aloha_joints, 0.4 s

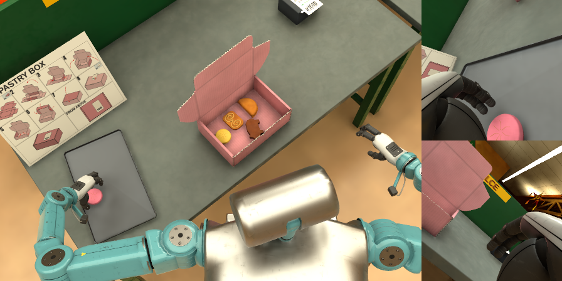R joints -37 78 18 124 153 -4 -87, 447 -298 130, 46 33 -82, 67 47 57, 60, tips 15 9 124, 21 84 125, 5 84 125. L joints 87 107 -113 89 139 -33 -72, 314 593 34, 0 0 -100, -94 33 0, 73, tips 15 -3 124, 21 -91 126, 4 -91 125. Torso joints 266. Base. Camera -154 96 1527, 40 6 -91, 1 -100 -6
[1.512, 1.865, -1.972, 1.561, 2.427, -0.574, -1.261, 0.76, 0.015, -0.003, 0.124, 0.021, -0.091, 0.126, 0.004, -0.091, 0.125, -0.638, 1.365, 0.315, 2.166, 2.662, -0.062, -1.521, 0.63, 0.015, 0.009, 0.124, 0.021, 0.084, 0.125, 0.005, 0.084, 0.125, 0.266, 0.000, 0.000, 0.000]

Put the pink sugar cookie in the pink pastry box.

[1.550, 1.835, -2.055, 1.528, 2.491, -0.543, -1.331, 0.70, 0.015, -0.006, 0.124, 0.021, -0.088, 0.126, 0.004, -0.089, 0.125, -0.638, 1.365, 0.314, 2.166, 2.662, -0.061, -1.521, 0.63, 0.015, 0.009, 0.124, 0.021, 0.084, 0.125, 0.005, 0.084, 0.125, 0.266, 0.000, 0.000, 0.000]
